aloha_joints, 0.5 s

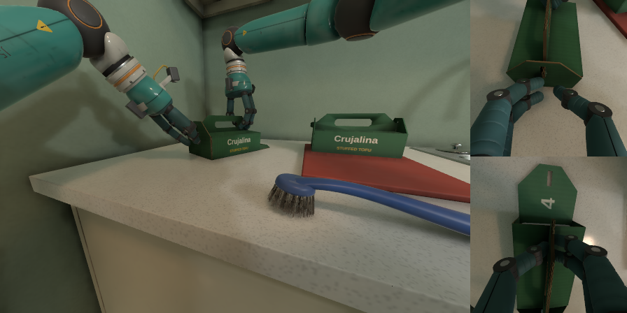R joints 110 61 -79 61 -80 100 4, 601 -320 74, -10 -4 -99, -93 -34 11, 0, tips 0 -6 144, 12 11 146, -12 8 143. L joints 78 8 -21 83 -127 87 -109, 553 -150 53, 17 -67 -72, -97 -24 -1, 12, tips 0 15 145, 12 -15 147, -12 -14 146. Torso joints 428. Base. Head -31 14. Camera 182 -48 102, 83 -50 -25, -52 -86 0
[1.368, 0.139, -0.359, 1.456, -2.225, 1.524, -1.910, 0.10, 0.000, 0.015, 0.145, 0.012, -0.015, 0.147, -0.012, -0.014, 0.146, 1.917, 1.071, -1.373, 1.058, -1.404, 1.745, 0.063, 0.00, 0.000, -0.006, 0.144, 0.012, 0.011, 0.146, -0.012, 0.008, 0.143, 0.428, 0.000, 0.000, 0.000, -0.541, 0.250]

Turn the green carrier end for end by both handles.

[1.380, 0.131, -0.363, 1.435, -2.227, 1.512, -1.912, 0.10, 0.000, 0.015, 0.145, 0.012, -0.016, 0.147, -0.012, -0.015, 0.146, 1.914, 1.071, -1.372, 1.053, -1.400, 1.744, 0.057, 0.00, 0.000, 0.013, 0.134, 0.012, -0.005, 0.140, -0.012, -0.016, 0.127, 0.427, 0.000, 0.000, 0.000, -0.539, 0.249]
